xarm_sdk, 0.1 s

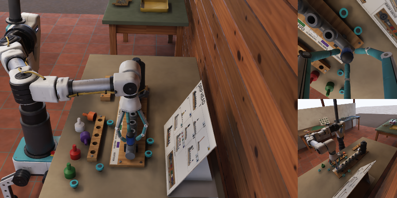R 581 -494 131, 0 0 -100, 24 -97 0, 43, tips 0 -28 199, 25 14 199, -24 14 199. Base. Camera 652 -1530 1024, 0 83 -56, 100 2 2
arm.set_servo_cartesian([580.9, -494.0, 131.1, 179.9, 0.2, 14.0])
arm.set_gripper_position(211)
arm.move_thumb(0.0, -28.0, 199.1)
arm.move_index(24.7, 14.4, 199.1)
arm.move_middle(-24.1, 13.8, 198.9)
base.move(0.0, 0.0, 0.0)

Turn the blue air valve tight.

arm.set_servo_cartesian([580.7, -494.3, 131.2, 180.0, 0.2, 39.0])
arm.set_gripper_position(212)
arm.move_thumb(0.0, -27.5, 199.0)
arm.move_index(24.4, 14.0, 199.1)
arm.move_middle(-24.2, 13.8, 198.9)
base.move(0.0, 0.1, 0.0)
